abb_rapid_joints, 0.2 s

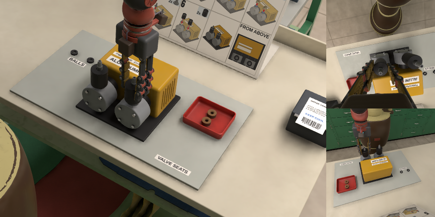R joints 19 6 38 101 0 35 167, 487 -155 960, 0 0 -100, 10 100 0, 42. Torso joints 270. Camera -322 -680 1880, 61 33 -72, 55 -83 9
MoveAbsJ [18.8,6.3,37.8,101.2,-0.3,34.7,167.0], vmax, fine, tool0;
g_MoveTo 42.0;
Set_torso [270.2];

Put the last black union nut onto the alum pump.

MoveAbsJ [18.8,6.5,37.9,101.1,-0.4,34.7,168.3], vmax, fine, tool0;
g_MoveTo 52.1;
